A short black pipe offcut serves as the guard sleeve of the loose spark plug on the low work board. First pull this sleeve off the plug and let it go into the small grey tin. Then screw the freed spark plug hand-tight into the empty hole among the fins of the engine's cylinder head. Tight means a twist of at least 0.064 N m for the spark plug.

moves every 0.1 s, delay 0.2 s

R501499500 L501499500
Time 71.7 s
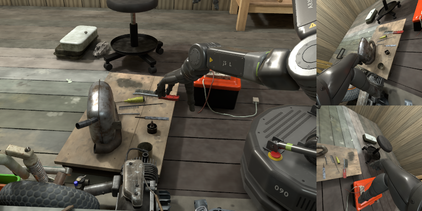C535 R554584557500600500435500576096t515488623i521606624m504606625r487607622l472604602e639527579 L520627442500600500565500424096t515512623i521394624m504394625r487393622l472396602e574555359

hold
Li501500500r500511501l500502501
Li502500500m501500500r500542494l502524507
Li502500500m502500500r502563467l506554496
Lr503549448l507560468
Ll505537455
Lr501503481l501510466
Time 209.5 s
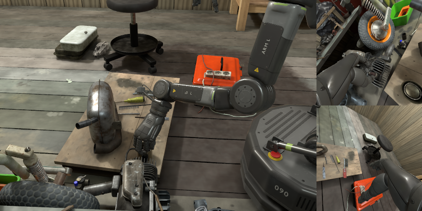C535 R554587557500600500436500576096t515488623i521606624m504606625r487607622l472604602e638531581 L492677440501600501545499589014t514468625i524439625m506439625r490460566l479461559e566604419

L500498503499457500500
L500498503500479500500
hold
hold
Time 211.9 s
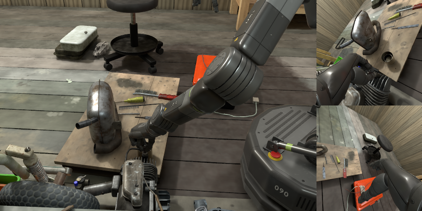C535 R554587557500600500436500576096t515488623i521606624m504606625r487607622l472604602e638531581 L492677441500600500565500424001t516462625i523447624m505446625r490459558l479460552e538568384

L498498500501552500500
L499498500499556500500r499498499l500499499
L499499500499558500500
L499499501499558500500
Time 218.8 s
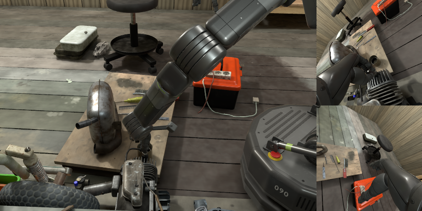C535 R554587557500600500436500576096t515488623i521606624m504606625r487607622l472604602e638531581 L492677440500600500474500404000t517459624i524443626m505451623r490458557l478458551e524566401

L503499503500531500500
L504499503500512499500
hold
hold
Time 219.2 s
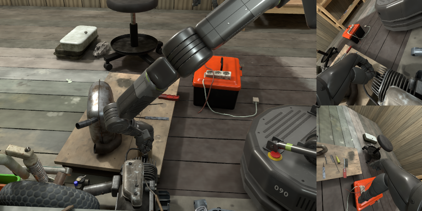C535 R554587558500600500436500576096t515488623i521606624m504606625r487607622l472604602e638531581 L491677440500600500434500425000t519458624i524442626m505453622r490457556l478458551e522571413

L501498500500500500500
hold
hold
Lt497493497i498510497m501499500
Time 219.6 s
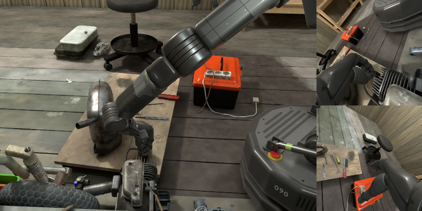C535 R554587557500600500436500576096t515488623i521606624m504606625r487607622l472604602e638531581 L491677440500600500434500425000t519457623i524442626m505452622r490457556l478458551e522572414

hold
L501498500
hold
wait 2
L504498502500496501500i498509497m500498501
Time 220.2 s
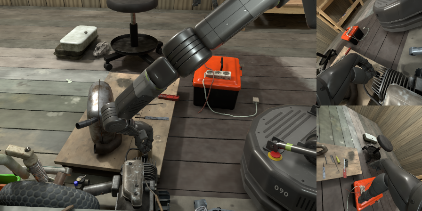C535 R554587557500600500436500576096t515488623i521606624m504606625r487607622l472604602e638531581 L491677440501600500434501425000t519457623i525441626m506452622r490457556l478458551e522572414

L506499503500489501500t497501500i499503498m500492502r500500503l501502502
L506499503500478500500t497512501i500493500m500487502r500501504l501502506
L505499503500468500500t497516501i501489500m501481503r500502508
L504499503500458500500t498515501i500490500m501481503r500501504l500501503
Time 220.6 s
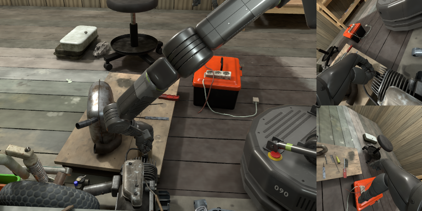C535 R554587557500600500435500576096t515488623i521606624m504606625r487607622l472604602e638531581 L491677440500600500446500416001t517461624i525441626m505449622r490458559l479460553e522570408

R501499500 L503499503500451500500t499508500i499496499m501485502l500500502
L500498503501447501500t500502500m500496500r500500502l500500502
L500499503501447501500m500501500
L501499502501451500500m500503500r500500502
